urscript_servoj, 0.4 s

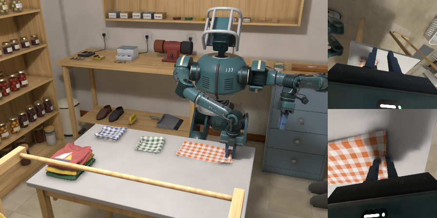R joints 91 -15 -110 60 100 -76 73, 449 129 813, 1 -4 -100, -1 100 -4, 21. L joints 97 81 -81 119 93 -89 -42, 409 350 988, 26 -8 -96, 95 19 25, 29. Torso joints 329. Base. Camera 1782 251 1661, -86 -30 -41, -32 95 -2
servoj([1.5915, -0.2566, -1.9135, 1.0517, 1.7473, -1.3201, 1.2699]) # right
rq_move(206) # right
servoj([1.6921, 1.4221, -1.4102, 2.0746, 1.6247, -1.5459, -0.7302]) # left
rq_move(188) # left
set_torso([0.329])
set_base([0.000, 0.000, 0.0000])

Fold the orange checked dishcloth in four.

servoj([1.5936, -0.2362, -1.9164, 1.0808, 1.7416, -1.3135, 1.2783]) # right
rq_move(234) # right
servoj([1.6922, 1.4212, -1.4100, 2.0732, 1.6249, -1.5466, -0.7304]) # left
